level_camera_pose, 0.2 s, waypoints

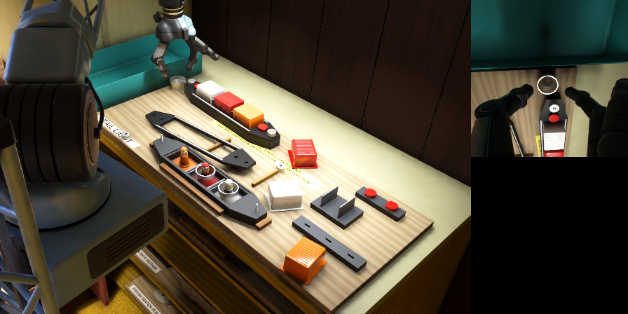R -151 740 1452, 4 100 3, 79 -5 61, 61, tips 0 -44 176, 30 122 160, 0 41 178, -30 125 157. Base. Camera 827, 2 60 80, 100 -4 0
R462685613504600503579495561061t500500500i500500500m500500500r500500500 B500500500

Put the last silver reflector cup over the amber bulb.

R462688612504600503579495561061i500504496r500499500
